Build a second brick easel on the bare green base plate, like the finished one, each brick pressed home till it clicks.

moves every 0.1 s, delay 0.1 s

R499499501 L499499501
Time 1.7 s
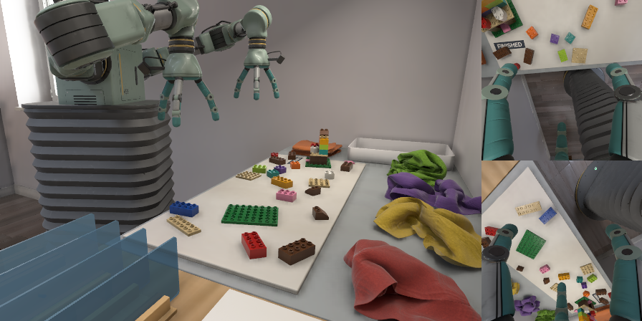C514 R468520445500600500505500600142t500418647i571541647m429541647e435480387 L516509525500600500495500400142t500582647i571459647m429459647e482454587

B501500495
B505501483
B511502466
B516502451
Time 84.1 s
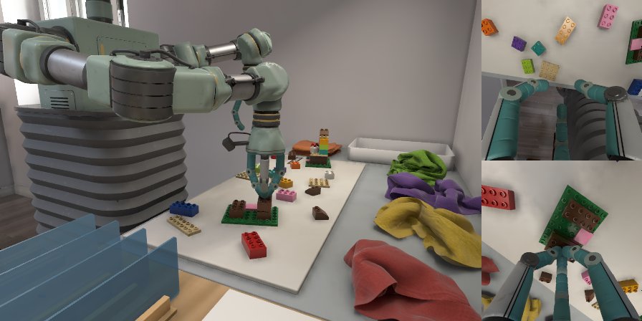C514 R516560423500600500513500599000t500492647i507504647m494504647e464501376 L511532493500600500521500402047t500532646i527484646m473484647e516464563

R498511499t500505498
R497514499
R498517498t500508497i491496496m509495496
R498518499
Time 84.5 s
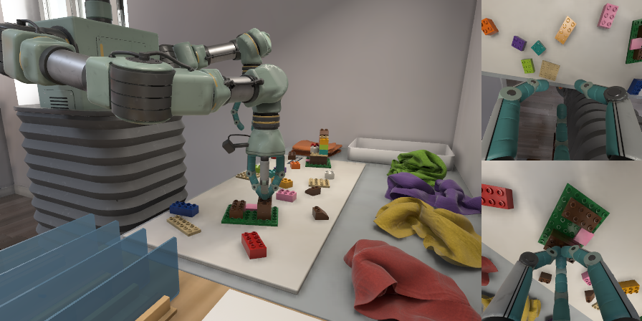C514 R517561423501600500513500599000t500492647i507502646m494502646e464502376 L511531493500600500521500402047t500532646i527484646m473484647e516464562

hold
Rt500509495m510495495
R498517497t500510495i490496495m511495495
Rt500511494i489496494m512495494
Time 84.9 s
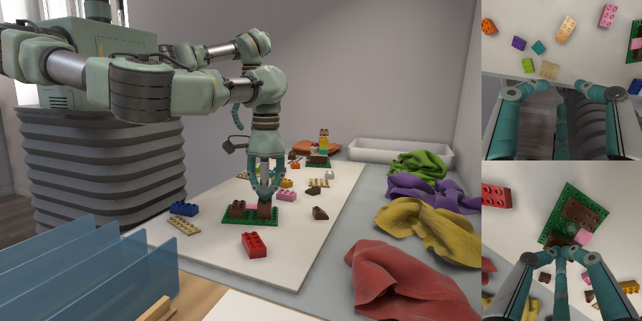C514 R517561424501600500513500599000t500491648i506501646m495501646e464502376 L511531493500600500521500402047t500532646i527484646m473484647e516464562

Rt500512494i488495494m513494494
R497514498m513494494 L500499500
R498505498t500504496i495500497m504499497 L502500504
R498494499t500489499i510508501m489508501 L506501509500501500500
R495489497t500483499i520514501m478514501 L512503520500503500500
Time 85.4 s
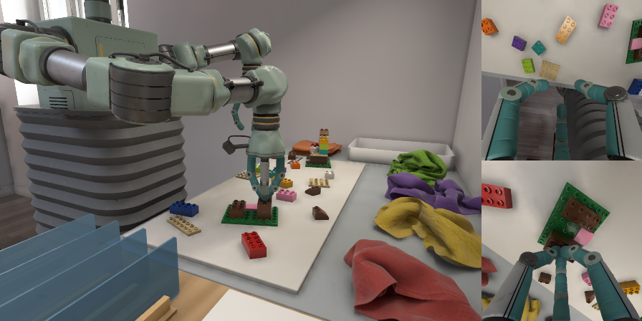C514 R517561423500600500513500599000t500491647i507502645m495502645e464502376 L511532494500600500521500402047t500532646i527484646m473484647e516465564

R490484495t500482500i520513501m479513501e495496491 L517505531500505500500
R480480488t500486500m485509501 L521508542500506500500
R470477481 L525510548500507499500
R462474472 L527513551500507499500
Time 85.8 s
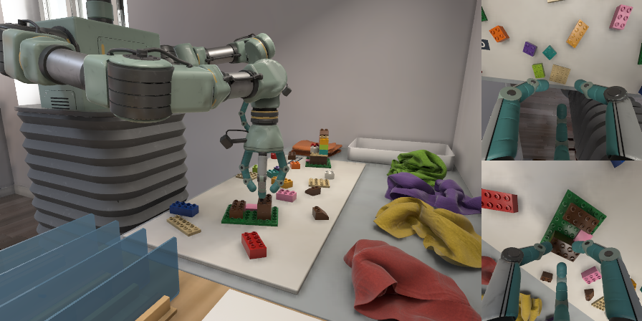C514 R514557422500600500513500599041t500472646i525514646m475514646e463500373 L518534503499600500516500401047t500532646i527484646m473484647e510468573

R455473466 L529515551500508499500
R452473463 L529517550501508500500
R450473463 L529518550501508500500
R450475463 L529520550501507499500
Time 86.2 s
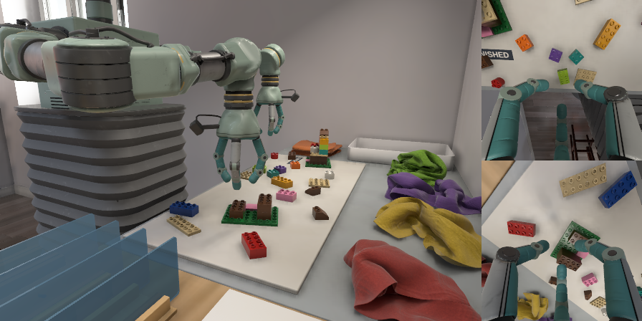C514 R497546409500600500513500599047t500469646i528516646m473516647e448494355 L529541524499600499506499400047t500532646i527484646m473484647e497477589

R449476463 L529522550501507499500
R448478462 L528523550500507499500
R448480462 L528524549500508499500
R447483461 L528524548500508499500
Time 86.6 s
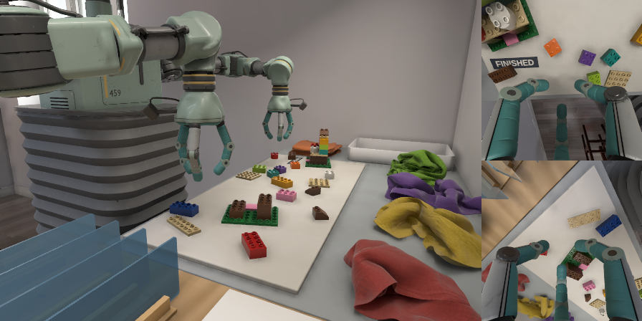C514 R479538395500600500513500599047t500469646i528516646m473516647e430489342 L540549543499600499497499400047t500532646i527484646m473484647e491482594

R448485462 L527525547501507499500
R451487464 L525525544501507499500
R455489467 L522523540501506499500
R462492472 L518520533500505499500
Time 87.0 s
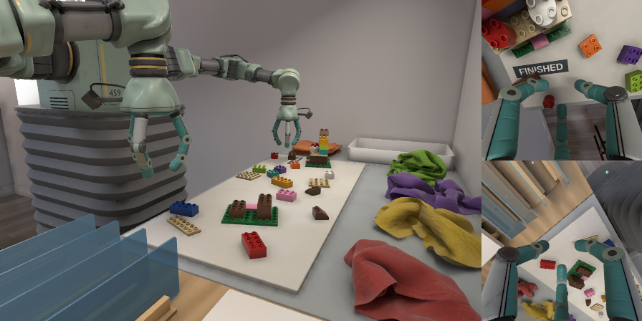C514 R461533382500600500513500599047t500469646i528516646m473516647e407485334 L550559560500600500488500401047t500532646i527484646m473484647e491484594

R469495478 L515516526500504499500
R479497485 L510511518
R486498490 L506506511
L502502505501501500500
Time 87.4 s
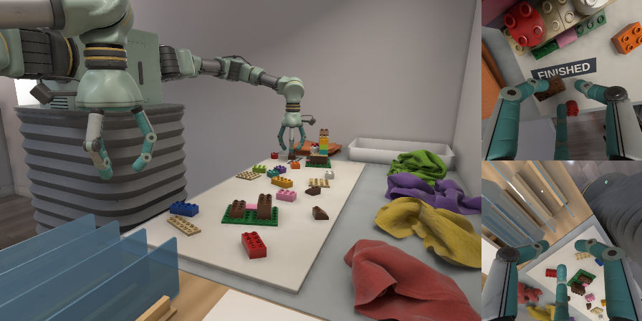C514 R451531374500600500513500599047t500469646i528516646m473516647e395484332 L556565569500600500483500401047t500532646i527484646m473484647e493484593

R496499498
hold
hold
hold
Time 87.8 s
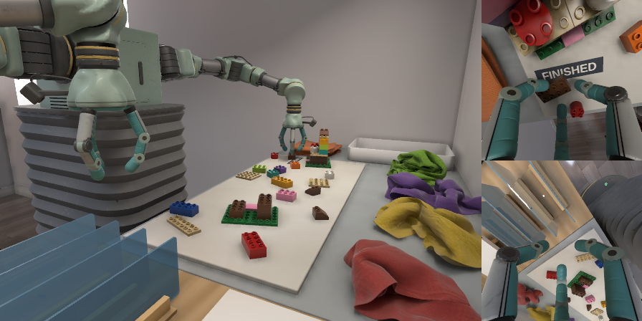C514 R450531373500600500513500599047t500469646i528516646m473516647e394484332 L556565570500600500483500402047t500532646i527484646m473484647e493484593

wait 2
L499501500
L499504500
L499509500
L499511500499499500500
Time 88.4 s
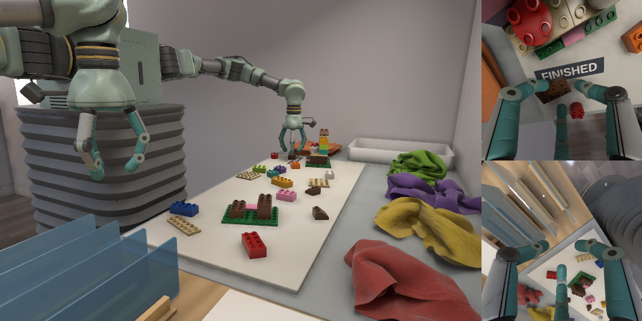C514 R450531373500600500513500599047t500469646i528516646m473516647e394484332 L556567570500600500483500402047t500532646i527484646m473484647e494484592

L499510500
L499508500
hold
hold
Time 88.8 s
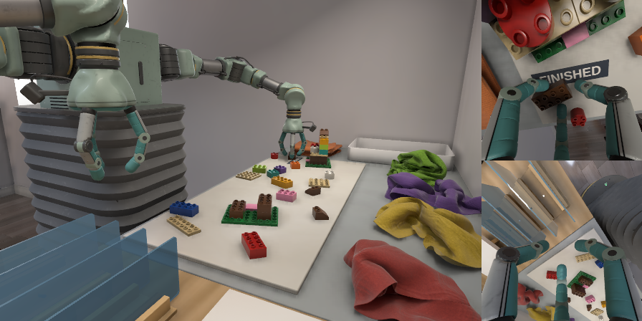C514 R450531374500600500513500599047t500469646i528516646m473516647e394484332 L556571570500600499483499401047t500532646i527484646m473484647e494485591

hold
Lt500496500i497502500m504502500
Lt500490500i491505500m505503500
Lt500493500
Lt500495500i496502500m505503500
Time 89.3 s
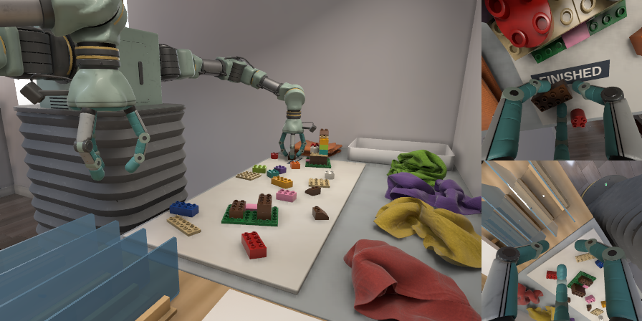C514 R450531373500600500513500599047t500469646i528516646m473516647e394484332 L556571570500600499483499401035t500524646i522487647m476486647e495485591

Lt500499500i499501499m503501499
Lt500495498i492504496m509505496
Lt500489495i485508492m516509492
Lt500486493i480511489m521511489
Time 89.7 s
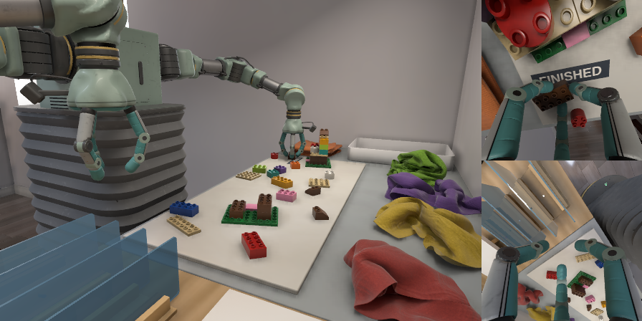C514 R450531373500600500513500599047t500469646i528516646m473516647e394484332 L556571570500600499483499401030t500521645i521489646m478489646e494485591

hold
L499493499t500489495i481509491
L498488498
L496482493
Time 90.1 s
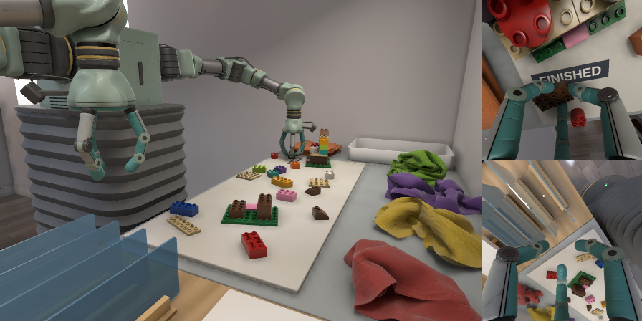C514 R450531374500600500513500599047t500469646i528516646m473516647e394484332 L556569570500600499483499401028t500520645i521490645m479489646e494485592

L493480485m520509490
L488482470
L483487457
L479490447501500500500
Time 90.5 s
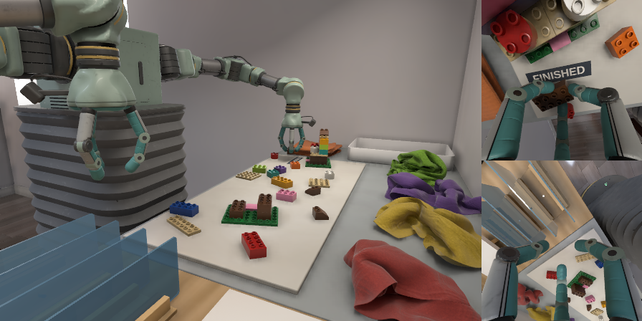C514 R450531374500600500513500599047t500469646i528516646m473516647e394484332 L553564561500600499483499401028t500520645i521490645m479489646e493484593

L477491442
L476491440
L475492440500499500500
L476492440e524492477
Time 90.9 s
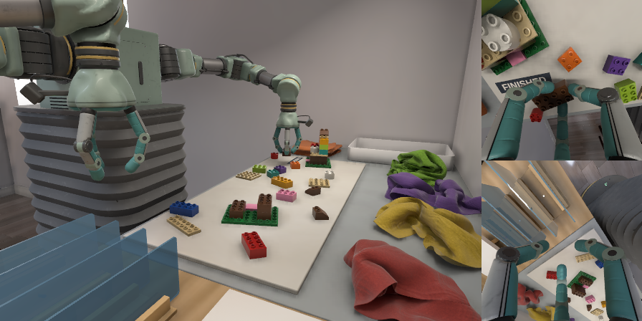C514 R450531373500600500513500599047t500469646i528516646m473516647e394484332 L545561539500600501484501401028t500520645i521490645m479489646e498483588

L476493440
L476494440
L476494440
L476495440500499500500
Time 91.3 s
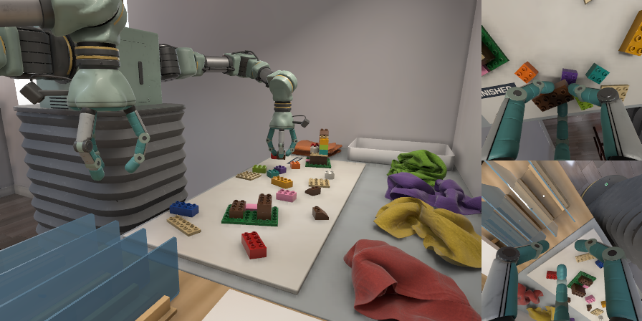C514 R450531373500600500513500599047t500469646i528516646m473516647e394484332 L537559517500600501484501401028t500520645i521490645m479489646e508480578

L476496441
L476496440i480508490m521508490
L476497440500500500500e530496446
L476497440
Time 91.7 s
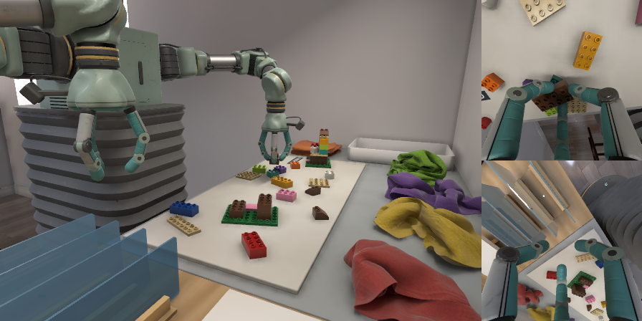C514 R450531373500600500513500599047t500469646i528516646m473516647e394484332 L528558496500600501485501401028t500520645i520490645m479489646e519479562

L476498441500499500500
L476499441
L476499441
L476500441500500500500
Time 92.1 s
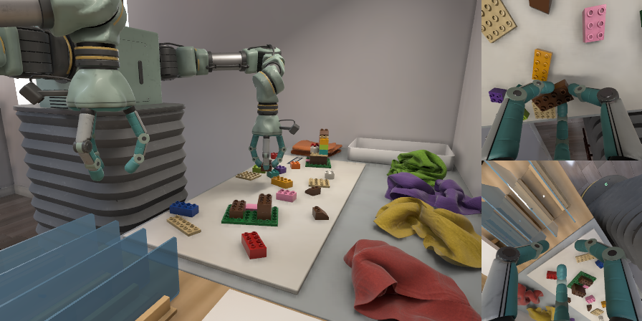C514 R450532373500600500513500599047t500469646i528516646m473516647e394484332 L520558474500600502486502401028t500520645i520490645m479489646e527479540

L476501441
L477501440
L476502441500499500500
L477502441
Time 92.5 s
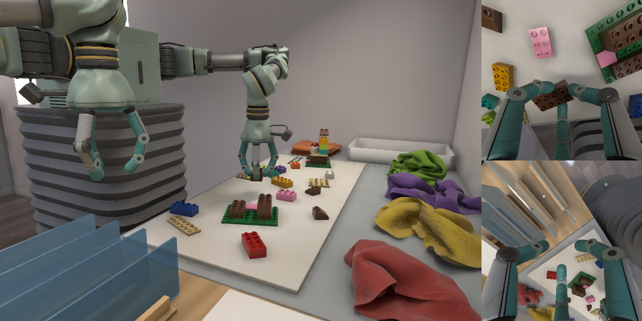C514 R450532373500600500513500599047t500469646i528516646m473516647e394484332 L512559452500600503486503401028t500520645i520490645m479489646e529482516

L477502443
L478502446
L480501452i479507491m521508490
L484503461
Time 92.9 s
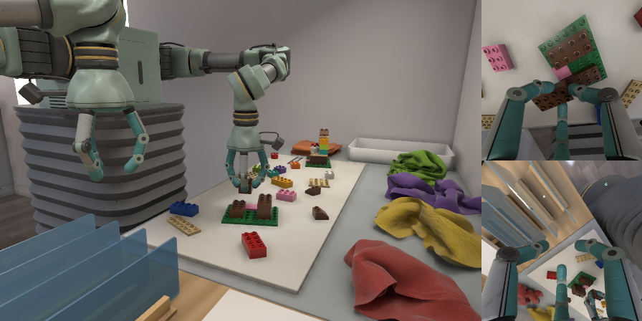C514 R449532373500600500513500599047t500469646i528516646m473516647e394484332 L504560431500600503487503401028t500520645i520490645m479489646e526484494

L488503470
L491504480
L494503487
hold
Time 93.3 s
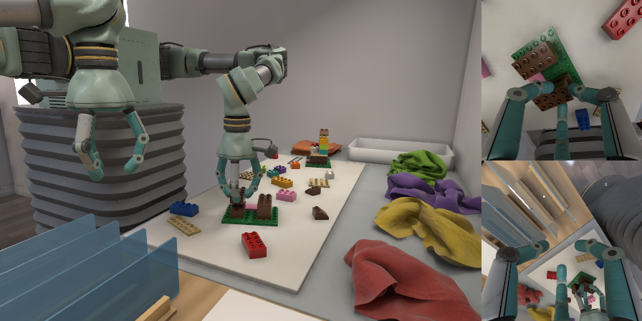C514 R450532373500600500513500599047t500469646i528516646m473516647e394484332 L500562422500600503487503401028t500519644i520489646m479489646e523486485

hold
hold
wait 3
L500499503
hold
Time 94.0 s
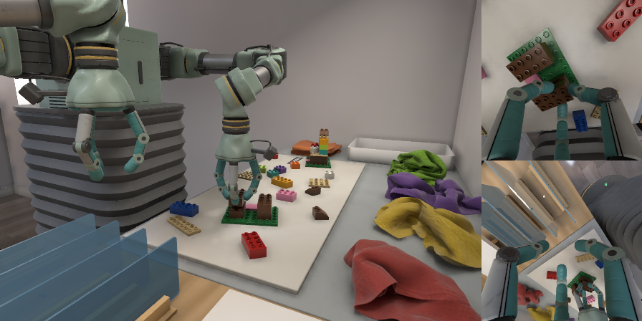C514 R450532373500600500513500599047t500469646i528516646m473516647e394484332 L500562421500600502487503401028t500519644i520489646m479489646e522486485

Lt500491496i479508490m522507490
hold
hold
L500498501
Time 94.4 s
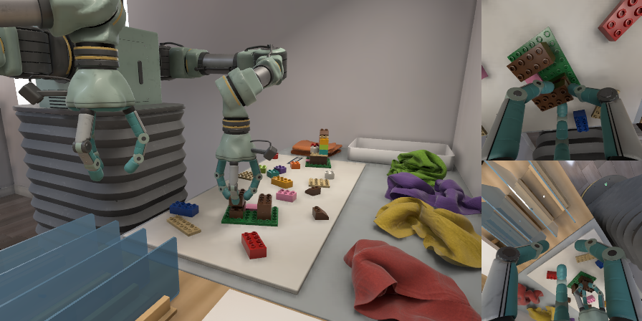C514 R450532373500600500513500599047t500469646i528516646m473516647e394484332 L500562422500600503487503401028t500519644i520489646m479489646e523486485

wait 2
L500500501501498499500
L500502501502497499500
L500502501502497499500
hold
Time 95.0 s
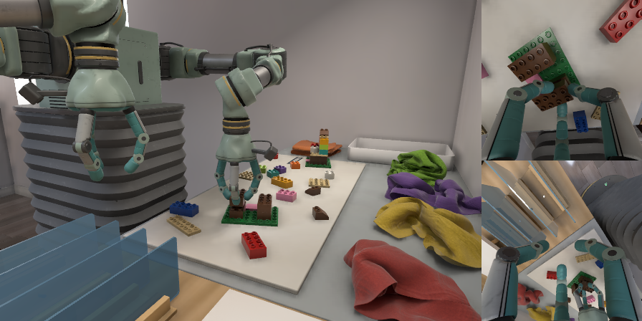C514 R450532373500600500513500599047t500469646i528516646m473516647e394484332 L501563422501600504489504401028t500519644i520489646m479489646e522486484

L499500501
hold
L499501501i478507489
L500502501
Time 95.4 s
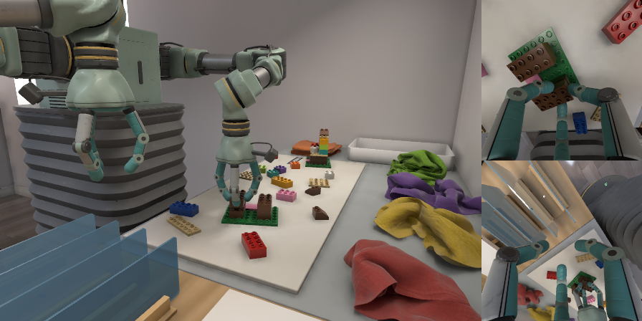C514 R450532373500600500513500599047t500469646i528516646m473516647e394484332 L500563422501600505490505401029t500519644i520489646m479489646e522486483

L500503501
L500503502
L499502502
hold
hold
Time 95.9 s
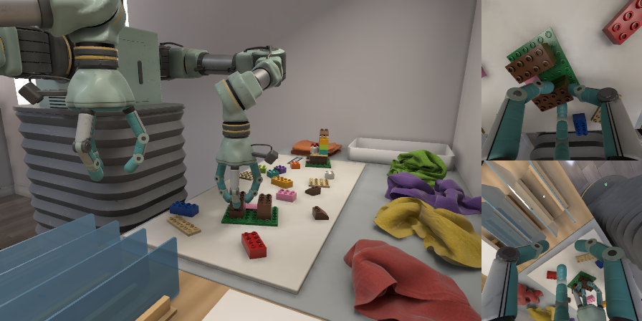C514 R450532373500600500513500599047t500469646i528516646m473516647e394484332 L501564421501600504490505401028t500519644i520489645m479489646e522487483

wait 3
L499500502
L499498502
L499497502
L499496502
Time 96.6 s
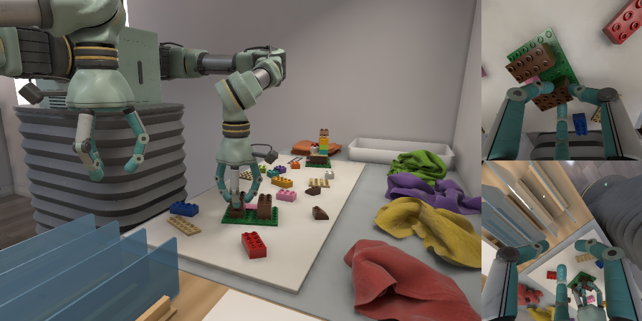C514 R450532373500600500513500599047t500469646i528516646m473516647e394484332 L500564422501600505490505401028t500519644i520489645m479489646e522487483

hold
L500496501
L500497501t500492497i477507489m523507489
L500497501
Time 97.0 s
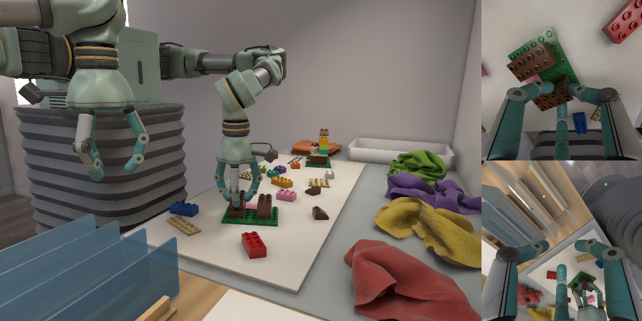C514 R450532373500600500513500599047t500469646i528516646m473516647e394484332 L501563422501600505490505401028t500519644i520489646m479489646e522486483

hold
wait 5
L499499502499500500500
L499499502498501500500
L499500502
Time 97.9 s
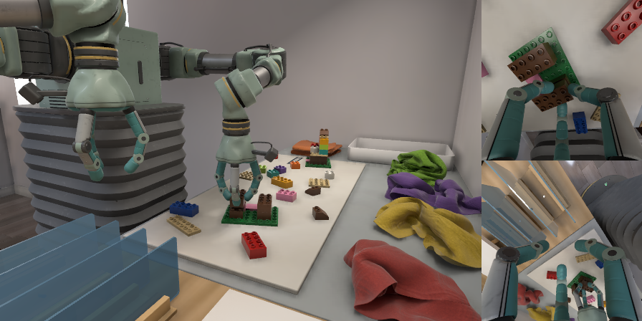C514 R450532373500600500513500599047t500469646i528516646m473516647e394484332 L500563422501600504490504401029t500519645i520489646m479489646e522486484

L499500501
L499502501
L499503501
L499503501
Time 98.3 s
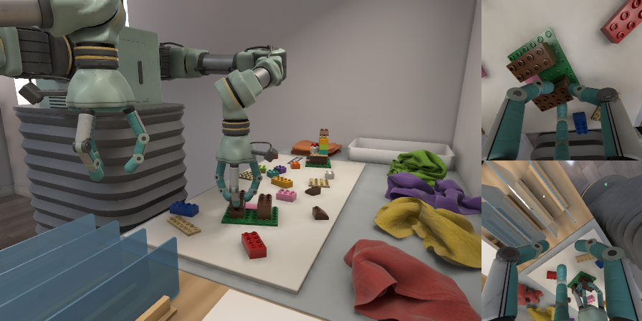C514 R450532373500600500513500599047t500469646i528516646m473516647e394484332 L500564422501600503489503401029t500519645i520489646m479489646e522487484

L500503501
hold
hold
hold
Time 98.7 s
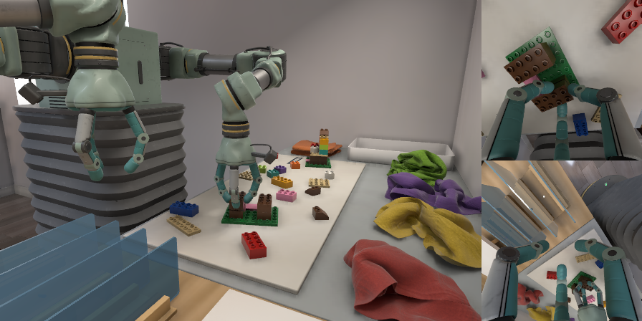C514 R449532373500600500513500599047t500469646i528516646m473516647e394484332 L500564422501600503489503401028t500519645i520489645m479488646e522487484

L500500501t500494498i483506492m517506493
L500499501t500498499i494502498m506502498
L500498501t500501500i501500500m499500500
L499497502t500502500i502499500m499499500
L499493502499500501500t500503500i502498500m498498500
L499488502498500501500t500504500i503498500m498498500
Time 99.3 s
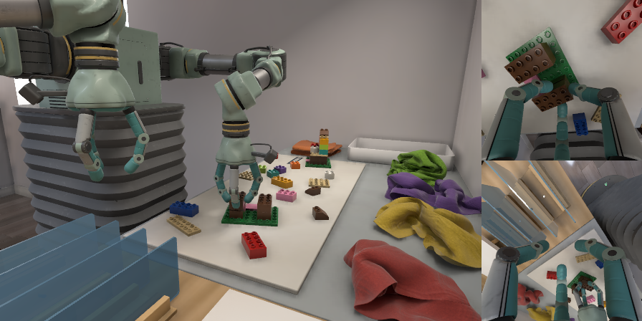C514 R450532373500600500513500599047t500469646i528516646m473516647e394484332 L500564422501600503489503401034t500522645i523488646m476487646e522487484

L500483501t500503500
L500482502498500500500t500504500
L500486502498500500500t500504501i501499500
Lt500504501
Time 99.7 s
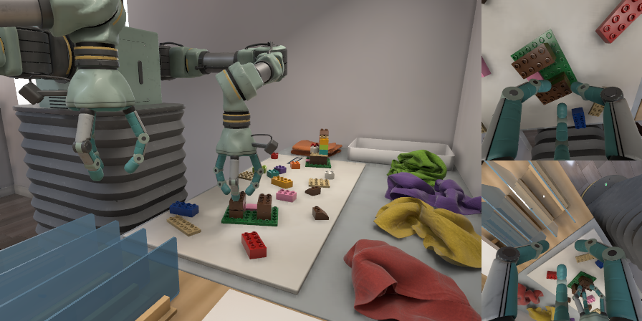C514 R449532373500600500513500599047t500469646i528516646m473516647e394484332 L500558422501600500489500401040t500526645i525486646m475486646e523484486

Lt500503501m499499500
Li501499501
hold
Lt500497500i497501500m503501500
L499499502t500496500i495502500m504502500
L499499503t500496500
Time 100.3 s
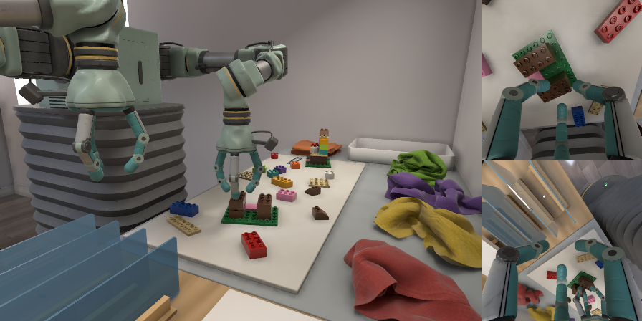C514 R450532373500600500513500599047t500469646i528516646m473516647e394484332 L500558422500600500489500401039t500527646i524486647m476486646e523484487

L500499506t500496500i496502500m504502500
L500499508t500496500i496503500m504502500
L501499509t500496500i496503500
L500498508t500496500i496503500m504502500
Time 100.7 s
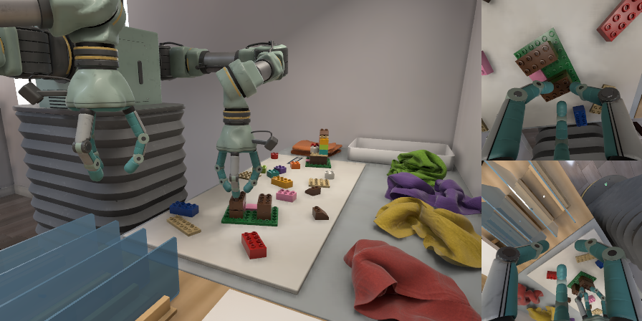C514 R450532373500600500513500599047t500469646i528516646m473516647e394484332 L500558424500600500489500401029t500522646i519489647m480488646e524484488

L500498507t500496500i496503500m503502500
L500499505t500496500i496502500m503502500
L500499504t500496500i495502500m504502500
Lt500496500i495502500m504502500
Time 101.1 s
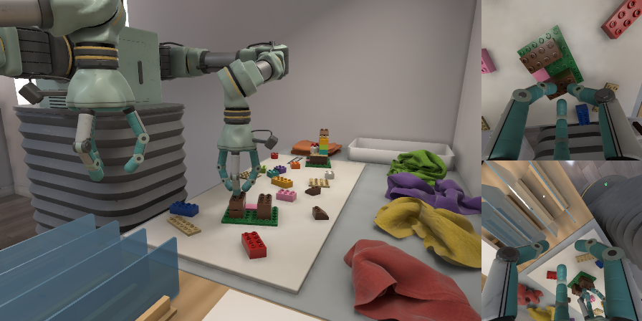C514 R450532373500600500513500599047t500469646i528516646m473516647e394484332 L501558425500600500489500401019t500517646i514492647m484490646e524483490

Lt500496500i495503500m504502500
Lt500496500i495503499m504502500
L499500501t500496500i495503499m504502500
L499502501t500496500i496503500m504502500
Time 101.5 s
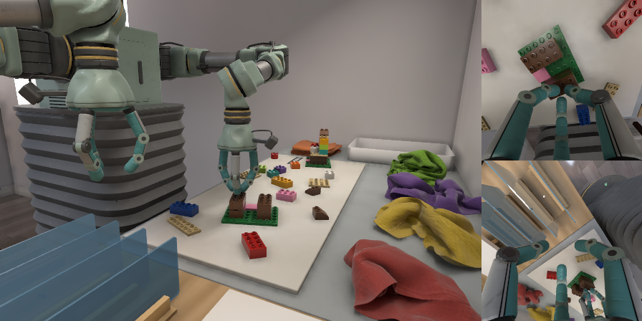C514 R450532373500600500513500599047t500469646i528516646m473516647e394484332 L501558425500600500489500401008t500512646i509495646m488493646e525483490

L499504501t500496500i496502500m504503500
L500504501t500496500i496502500m504503500
L500506502t500496500i497502500m504503500
L500508503t500495500m505503500
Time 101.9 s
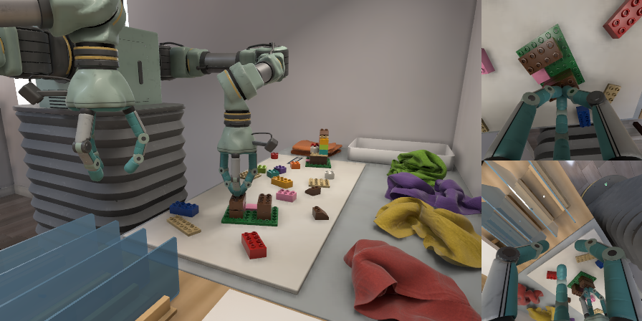C514 R450532373500600500513500599047t500469646i528516646m473516647e394484332 L501560425500600500489500401001t500508647i506496647m492495647e524485490

L499511503t500498499i497502498m503501498
L499515503t500495498i494504497m506503497
L499517504t500493496i490505495m507505495
L499517504t500492496i490505496m508505496
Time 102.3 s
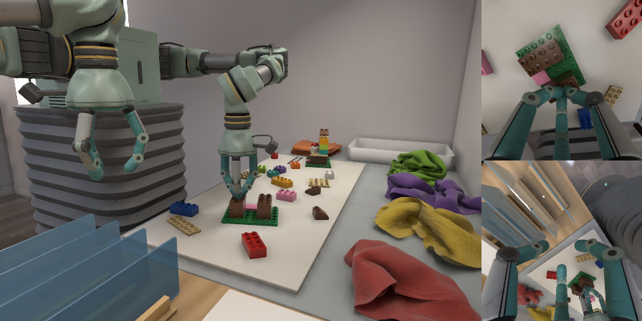C514 R449531373500600500513500599047t500469646i528516646m473516647e394484332 L501561426501600499489499401000t500509648i505498645m493496647e525486490

L499517504t500491496i490505496m510505495
Lt500490495i489506495m511506494
Lt500489494i488507494m512506493
Lt500488494i487507494m513507493
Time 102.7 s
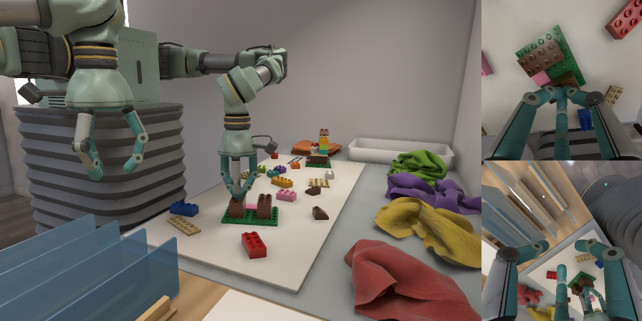C514 R449531373500600500513500599047t500469646i528516646m473516647e394484332 L501561425501600498489499401000t500508647i504498645m494496646e525486490

Lt500488494i487507494m513508492
L499514504t500488494i487507494
L499504503t500496496i495502497m505503495
L500494502t500511499i511493501m491495499
L503490504t500516499i522486502m481489500
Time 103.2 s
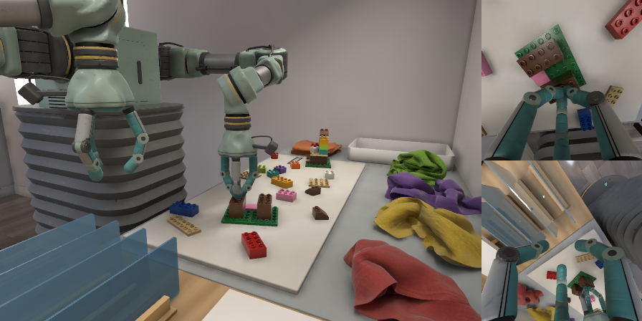C514 R450532373500600500513500599047t500469646i528516646m473516647e394484332 L501561426501600500489500401001t500511646i505498644m492496645e525486490

L507487508t500519500i521486502m481488501
L515489518t500514501
L524491528i507496501m493496501
L535493537
